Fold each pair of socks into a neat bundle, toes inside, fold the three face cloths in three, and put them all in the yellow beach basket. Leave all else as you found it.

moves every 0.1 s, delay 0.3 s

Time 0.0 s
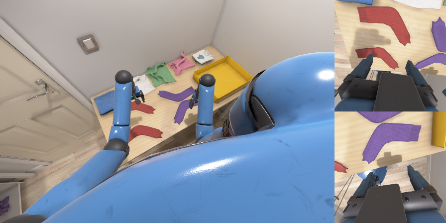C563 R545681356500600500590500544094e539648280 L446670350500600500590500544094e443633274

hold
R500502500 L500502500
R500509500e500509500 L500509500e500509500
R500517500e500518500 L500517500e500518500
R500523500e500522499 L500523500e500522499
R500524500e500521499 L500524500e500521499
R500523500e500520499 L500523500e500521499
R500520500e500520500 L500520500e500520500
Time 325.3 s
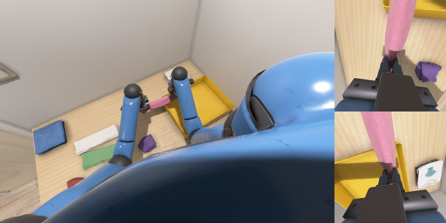C563 R510672370493599514457484589015e533646291 L463672347503598519544515412016e448639261

R531499519501498499500 L532499516501499498500
R528500517500498499500 L529499514501499498500
R525501515 L526501512501498498500
R523503513500499499500 L523504512500498498500
R522506513499498499500 L522506512499499497500
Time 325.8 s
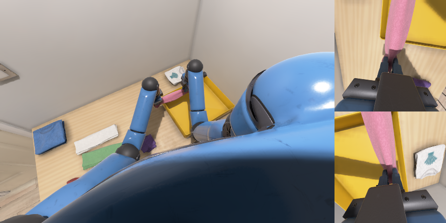C563 R528672381493599514453484587015e537643299 L482672356505598520548515413016e456633270

R521508513498498498500 L522508511499499497500
R520510512498499498500 L521510510499499497500
R519511511498499498500 L519511509499499497500
R516510509497499498500 L516511508499500497500
R513510507 L513510506498500497500
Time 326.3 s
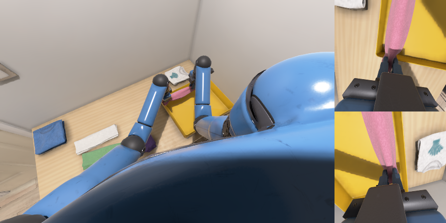C563 R540676388494599511450488586015e540641306 L495676363509598519551512415015e462627277

R510508506499500499500 L510508505
R507505504499500499500 L506505503499499498500
R503502502499500499500 L503502501
R501500500
hold
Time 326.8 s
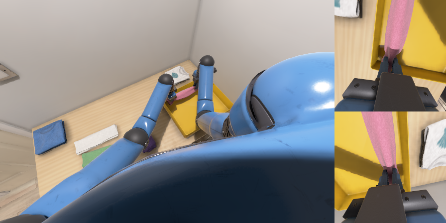C563 R546681392496600507449492586015e542639310 L502681366513598516552507415015e465622282

hold
R500504500 L499504500
R500509501499500500500 L499509500499500500500
R499513501498499499500 L499513500498500500500
R499515501498499499500 L499516501498500500500
R499517500498500499500 L499518500497500500500
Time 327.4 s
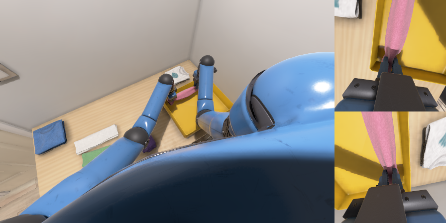C563 R547682393497600506449493586015e542638311 L502682366514598516552506415015e465622283

R499518500498500498500 L499518500497500500500
R500517500498500498500 L499516500498500499500
R500515500 L499515500498500499500
R500512500499500499500 L500512500498500500500
R500509500 L500508500499500500497
